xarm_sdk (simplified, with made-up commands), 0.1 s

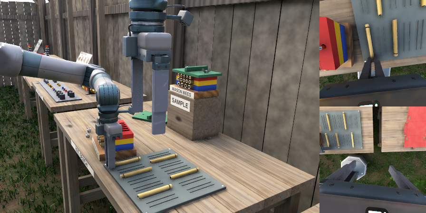R 482 -362 321, 0 0 -100, 0 -100 0, 128. L 473 36 15, 0 0 -100, 18 -98 0, 12. Base. Camera 316 -871 495, 34 90 -28, 94 -35 2
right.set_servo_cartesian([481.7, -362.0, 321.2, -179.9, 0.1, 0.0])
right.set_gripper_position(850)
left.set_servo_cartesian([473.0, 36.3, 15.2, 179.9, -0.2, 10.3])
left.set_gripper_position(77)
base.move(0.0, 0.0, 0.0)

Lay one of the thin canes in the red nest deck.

right.set_servo_cartesian([481.6, -362.0, 321.3, -179.9, 0.1, 0.0])
left.set_servo_cartesian([473.2, 36.7, 26.4, 180.0, -0.2, 10.4])
left.set_gripper_position(45)
base.move(0.0, 0.1, 0.0)
